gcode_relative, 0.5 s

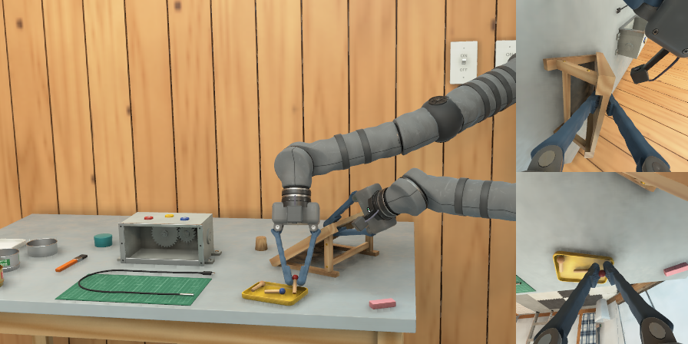R 745 -217 32, 19 31 -93, -86 51 0, 7. L 592 -331 99, 32 -83 -45, 24 -39 89, 2. Camera 1393 1116 535, -39 -90 -18, -92 40 -3

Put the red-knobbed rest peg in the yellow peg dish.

T1 G91 G1 X0.4 Y-0.3 Z0.3 A0.0 B0.0 C0.0 S17.5
T2 G91 G1 X0.0 Y0.0 Z0.0 A0.0 B0.0 C0.0 S0.2
